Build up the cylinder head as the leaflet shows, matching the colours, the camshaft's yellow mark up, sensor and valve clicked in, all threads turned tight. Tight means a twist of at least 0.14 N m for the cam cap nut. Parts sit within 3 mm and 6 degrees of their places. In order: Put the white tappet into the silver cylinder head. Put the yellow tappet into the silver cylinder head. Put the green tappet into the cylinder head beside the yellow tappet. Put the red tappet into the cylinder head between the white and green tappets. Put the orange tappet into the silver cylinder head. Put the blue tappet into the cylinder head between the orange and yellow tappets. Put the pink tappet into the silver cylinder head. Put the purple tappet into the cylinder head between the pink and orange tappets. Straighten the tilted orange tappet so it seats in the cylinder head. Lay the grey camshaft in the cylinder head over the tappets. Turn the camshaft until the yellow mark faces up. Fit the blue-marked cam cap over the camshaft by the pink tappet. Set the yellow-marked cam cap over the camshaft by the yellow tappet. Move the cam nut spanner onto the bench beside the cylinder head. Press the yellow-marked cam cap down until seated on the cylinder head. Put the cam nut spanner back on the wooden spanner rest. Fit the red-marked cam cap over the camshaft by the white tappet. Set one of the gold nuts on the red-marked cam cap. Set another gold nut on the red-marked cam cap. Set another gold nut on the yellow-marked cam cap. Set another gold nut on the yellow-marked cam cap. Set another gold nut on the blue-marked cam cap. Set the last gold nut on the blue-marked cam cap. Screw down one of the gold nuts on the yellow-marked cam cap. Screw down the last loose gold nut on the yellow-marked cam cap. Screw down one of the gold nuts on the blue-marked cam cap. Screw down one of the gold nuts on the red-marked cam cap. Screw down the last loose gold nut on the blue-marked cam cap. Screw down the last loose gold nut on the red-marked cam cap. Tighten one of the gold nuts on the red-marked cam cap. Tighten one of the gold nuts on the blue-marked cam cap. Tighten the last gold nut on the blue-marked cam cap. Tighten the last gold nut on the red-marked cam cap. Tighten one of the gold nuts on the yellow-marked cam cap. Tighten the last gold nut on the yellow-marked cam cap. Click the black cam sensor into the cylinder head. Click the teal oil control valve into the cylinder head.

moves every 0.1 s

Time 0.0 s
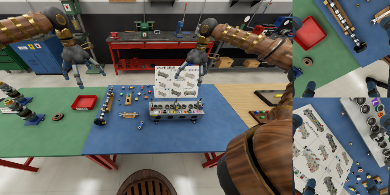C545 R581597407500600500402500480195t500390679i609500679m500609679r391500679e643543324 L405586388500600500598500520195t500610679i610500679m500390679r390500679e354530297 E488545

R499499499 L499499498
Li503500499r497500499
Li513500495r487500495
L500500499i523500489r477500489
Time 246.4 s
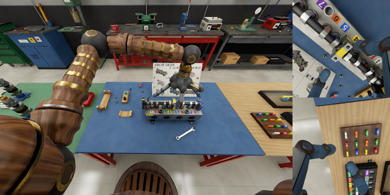C548 R715609313500600500579500561039t500471679i645500658m500529678r360500663e667535220 L549621362500600501497501400080t500550679i646500657m500450679r357500660e445541366 E510548

L498510499500499500500t500491497i497500502m500511497r499500499
L498517499t500497500i500499500m500502500r497500497
L498520499t500494498i499500501m500508498r497500497
L499517499t500486495i496500504m500520493r500500499e502510502
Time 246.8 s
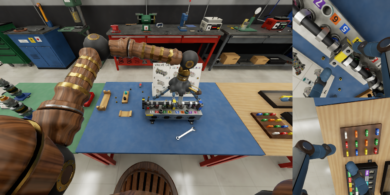C548 R715609313500600500579500561039t500471679i645500658m500529678r360500663e667535220 L549628362500600501498501400070t500545678i645500658m500455677r358500661e445545367 E510548

L499512499t500502501i501500499m500498501r495500496e503506501
L499506499m500492503r495500496e503503500
Lt500509504i503500497m500490504r495500496
L499500499t500504501m500495502r496500496
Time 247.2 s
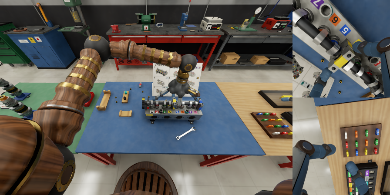C548 R715608313500600500579500561039t500471679i645500658m500529678r360500663e667535220 L549631362500600501498501400073t500546679i645500658m500454679r356500659e446546367 E510548

Lt500501500m500499500
Lt500496500m500504500
Lt500494500m500506500
hold
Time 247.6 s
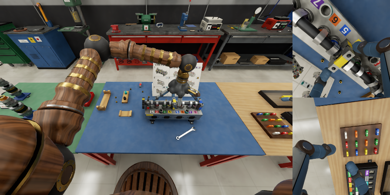C548 R715608313500600500579500561039t500471679i645500658m500529678r360500663e667535220 L549631362500600501498501400069t500544679i646500657m500455679r358500661e445546367 E510548

Lt500494500m500506500
Lt500497499m500504499
Lt500490496i496500504m500515494r499500499
Lt500482492i493500506m500527488r502500502
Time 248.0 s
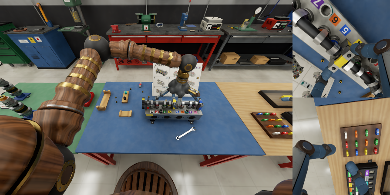C548 R715608313500600500579500561039t500471679i645500658m500529678r360500663e667535220 L549631362500600501498501400060t500539679i645500658m500459679r358500662e445546367 E510548

Lt500478490i492500506m500532484r506500505
Lt500477489i492500506m500534483r507500505
Lt500477489i492500506r508500506
Li492500505r506500504
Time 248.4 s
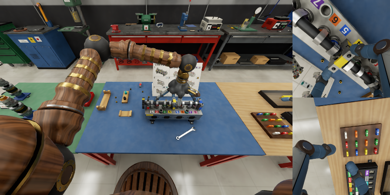C548 R715608313500600500579500561039t500471679i645500658m500529678r360500663e667535219 L549631362500600501498501400057t500538678i635500666m500461678r366500668e445546367 E510548

Lt500478490i492500505m500533484r507500504
L499498500i492500505r505500503
L501497501t500479490i492500505m500532484r506500503
L502496502i491500505r507500504
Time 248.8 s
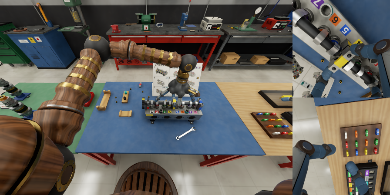C548 R715608313500600500579500561039t500471679i645500658m500529678r360500663e667535220 L549631362500600500498500400057t500538678i626500672m500461678r373500672e446546367 E510548

L497496497500500499500i491500504m500531485
L493496494i493500503m500530486r506500503
L499496499
L505497504t500482492m498530486
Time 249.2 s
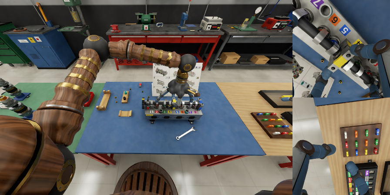C548 R715609313500600500579500561039t500471679i645500658m500529678r360500663e666535219 L549630361500600500498500400057t500537678i617500676m500460679r380500675e444546366 E510548

L499497500t500483493m499528487r503500501
L493497494t500483493m501525488r503500501
L499497499t500484493m500523489r503500501
L505497505t500488495m498523490e509500500
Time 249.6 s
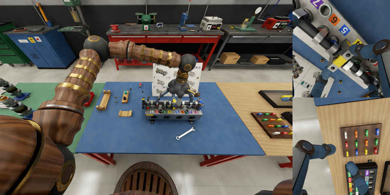C548 R715609313500600500579500561039t500471679i645500658m500529678r360500663e667535219 L549630362500600500498500400058t500537678i616500676m501460679r382499676e445546367 E510548

L499497500t500488495m499521491e503499500
L493497493t500485494e496498500
L498498498e501500500
L505498505t500488495e509502500
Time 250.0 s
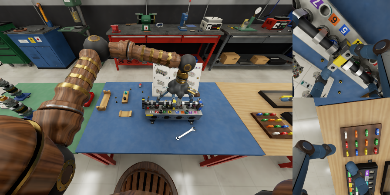C548 R715609313500600500579500561039t500471679i645500658m500529678r360500663e667535219 L549631361500600500498500400058t500537678i616500676m501460679r384499677e445546367 E510548

L500498500500500500500m498523490e505501500
L493498494t500485494e497499500
L498498498e502500500
L505498504e509503500
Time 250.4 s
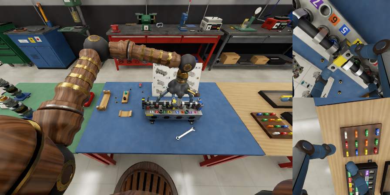C548 R715609313500600500579500561039t500471679i645500658m500529678r360500663e667535219 L549631362500600500498500400058t500538678i616500677m501460679r384500677e445546366 E510548

L500498500m498524489e504502500
L493498494t500484493m501523490e496499500
L498499498t500483493m500522490
L504498504t500485494m498525489
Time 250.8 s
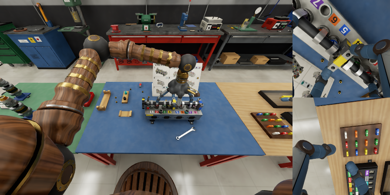C548 R715609313500600500579500561039t500471679i645500658m500529678r360500663e667535219 L549631362500600500498500400058t500537678i616500677m501460679r384500677e445546366 E510548

L500498500
L494499494t500483493m500525489
L499499499m499523490
L505499505t500487494
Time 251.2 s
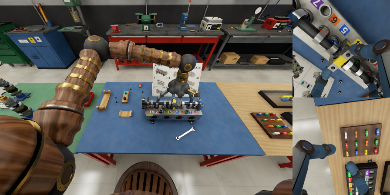C548 R715609313500600500579500561039t500471679i645500658m500529678r360500663e667535219 L549630362500600500498500400058t500537678i616500677m500460679r384500677e445546367 E510548

L499498500m499523490
L493499493m501520491
L498499498m500519492e502499500
L504498505m499524490e510498499
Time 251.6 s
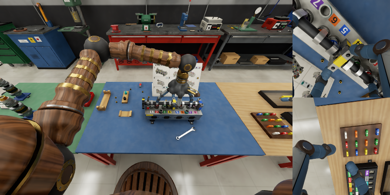C548 R715609313500600500579500561039t500471679i645500658m500529678r360500663e667535219 L549631361500600500498500400058t500537678i616500677m500459679r384499677e445546367 E510548

L499498500t500484493m499528487
L493499493m501526488
L499499498m500525488
L505498505t500485494m498527488
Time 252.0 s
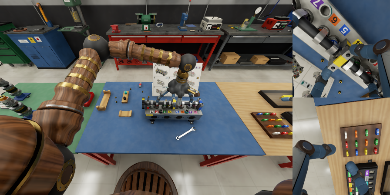C548 R715609313500600500579500561039t500471679i645500658m500529678r360500663e667535219 L549630362500600500498500400058t500537678i616500677m500460679r384500677e445545366 E510548

L499498500
L493499493
L498499498t500483493m500523490
L505499505t500486494m498524489
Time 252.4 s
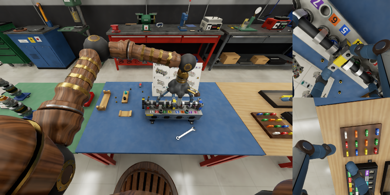C548 R715609313500600500579500561039t500471679i645500658m500529678r360500663e667535219 L549630362500600500498500400058t500537678i616500677m500460679r384500677e445546366 E510548

L499499500t500487494m499523490e504499500
L492499493m501520491
L495499495
L500499500t500486494m498526488
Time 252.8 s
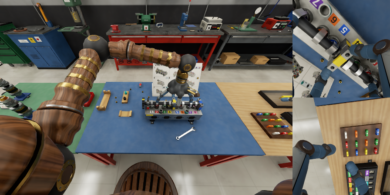C548 R715609313500600500579500561039t500471679i645500658m500529678r360500663e667535219 L548630361500600501498501400058t500537678i616500677m502459679r384500677e444546366 E510548

L501498501t500483492m497532485
Lt500481491m498533484
Lt500479491m498533484
hold
Lt500480491m498532485
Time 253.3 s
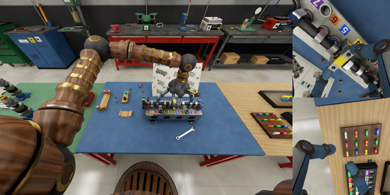C548 R715609313500600500579500561039t500471679i645500658m500529678r360500663e667535220 L549630362500600500498500400057t500538678i616500677m501461678r384500677e445546367 E510548

L501498501499500500500m498531485
L502498502497500500500t500481491m498530486
L503497503497499499500m499528486
L504497504497499499500t500481492m500528487
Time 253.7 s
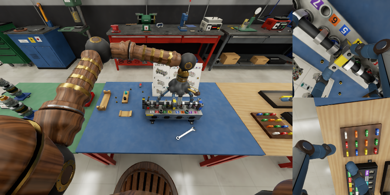C548 R715609313500600500579500561039t500471679i645500658m500529678r360500663e667535220 L550630362500600497497497400057t500539678i616500677m500462678r384500677e446548367 E510548

L504497503m500527487
Lt500479491
Lm501525488
Lt500480491m502523489
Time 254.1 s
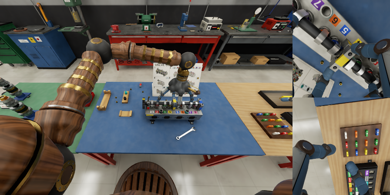C548 R716609313500600500579500561039t500471679i645500658m500529678r360500663e667536220 L550630363500600494497494400058t500540679i616500677m499463678r384500677e446549367 E510548

L502497500m502522490
L497498495504499499500t500481492m502521491
L492498489506499499500
L492498490
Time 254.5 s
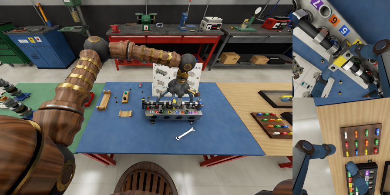C548 R715609313500600500579500561039t500471679i645500658m500529678r360500663e667535219 L548630361501600500498500400058t500536678i616500677m501458679r384500677e444547366 E510548

L495499495501499501500t500486494m500525489
L503499503498500504500t500489495m498527488e518499499
L509499510495500506500
L508499509496500504500
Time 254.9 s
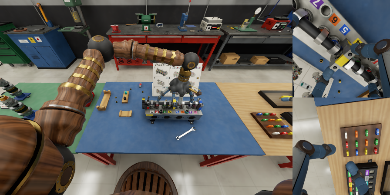C548 R715608313500600500579500561039t500471679i645500658m500529678r360500663e667535220 L550630363495600496498496400058t500541679i616502677m498463678r384500677e449546367 E510548

L503500504t500483493m502521491
L496500496503499498500m503518492
L490500489506499496500
L490499489504499497500
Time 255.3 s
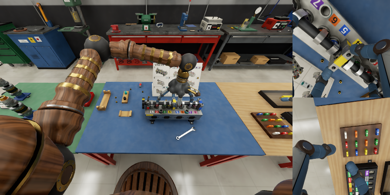C548 R715609313500600500579500561039t500471679i645500658m500529678r360500663e667535220 L548630361500600500498500400058t500536678i616500677m501459679r384500677e445546366 E510548

L494499494m501524490
L502499503497500504500t500489495m498526489
L509499510495500507500
L508500509
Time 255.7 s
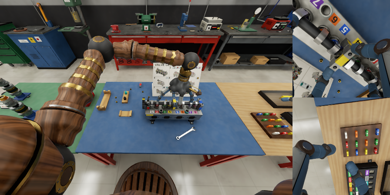C548 R715608313500600500579500561039t500471679i645500658m500529678r360500663e667535220 L550630363495600496498496400058t500541679i616501677m498463678r384500677e449547367 E510548

L503500504t500483493m502521491e510498499
L496500496503499498500m503518492
L490500489505499495500
L490500489t500482492m502520491
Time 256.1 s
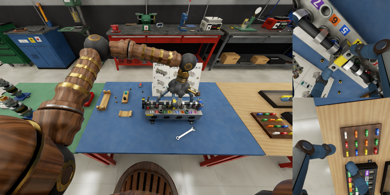C548 R715609313500600500579500561039t500471679i645500658m500529678r360500663e666535220 L548630361501600500498500400058t500536678i616500677m502459679r384500677e445545366 E510548

L494500494t500485494m500524490
L503500503497500504500t500488495m497526489
L509500509495501506500
L508500509497501504500
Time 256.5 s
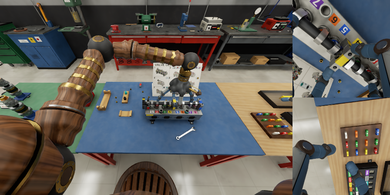C548 R715608313500600500579500561039t500471679i645500658m500529678r360500663e667535220 L550630363495600496497496400058t500541679i616501677m498463678r384500677e449546367 E510548

L503500504t500483493m501521491
L496500496503499498500m503518492
L490500489505499495500e485492499
L490500489e489493499
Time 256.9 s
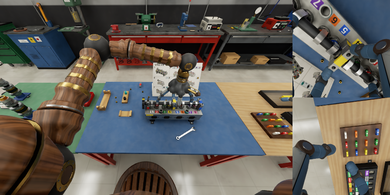C548 R715609313500600500579500561039t500471679i645500658m500529678r360500663e667535219 L548630361500600500498500400058t500536678i616500677m502459679r384500677e445545366 E510548

L494500494m500524490e499500500
L503500503498500504500t500489495m498526490
L509500510495500506500
L508500509496500504500
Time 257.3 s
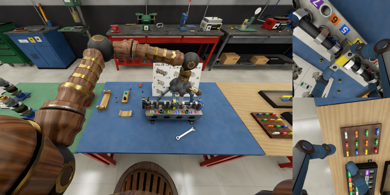C548 R715608313500600500579500561039t500471679i645500658m500529678r360500663e667535220 L550630363495600496498496400058t500541679i616501677m499463678r384500677e449546367 E510548

L503500504t500483494m501521491
L496500496503499498500t500481493m503518492
L490500489505499495500
L490500489504499496500
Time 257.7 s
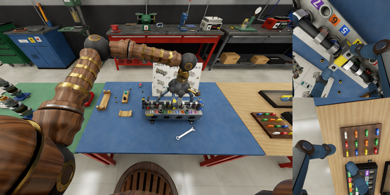C548 R715609313500600500579500561039t500471679i645500658m500529678r360500663e666535220 L548630361501600500498500400058t500536678i616500677m502459679r384500677e445545366 E510548

L494500494501500500500t500485493m500524490
L503500503497500504500t500488494m497526489e517502500
L509500510495501506500
L508500509496501504500
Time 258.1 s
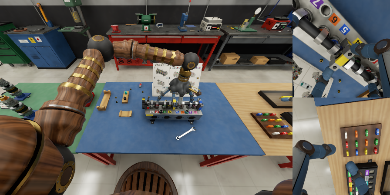C548 R715609313500600500579500561039t500471679i645500658m500529678r360500663e667535220 L550630363495600496497496400058t500541679i616501677m498463678r384500677e449546367 E510548

L504500504499500501500t500483493m501521491
L496501496503499498500m503518492
L490500489505499495500
L490500490504499496500e488493499
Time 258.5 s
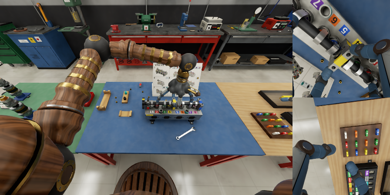C548 R715609313500600500579500561039t500471679i645500658m500529678r360500663e667535220 L548630361501600500498500400058t500536677i616500677m502459679r384500677e445546366 E510548

L494500494m500524490e498495499
L499498499499500502500t500488495m498526490e509501500
L502497503497500504500
L502498503m498527489
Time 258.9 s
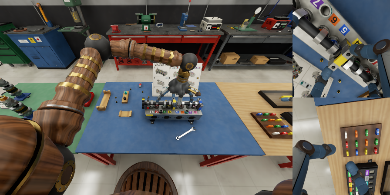C548 R715609313500600500579500561039t500471679i645500658m500529678r360500663e667535219 L549630362498600498498498400058t500538678i616500677m501460679r384500677e446545366 E510548

hold
Lt500485494m499523490
hold
Lt500488495m499518493
Lt500496499m500506498
Lt500501500m500499500
Lt500501500m500499500
Lt500502500m500498500
L499499499m500498500
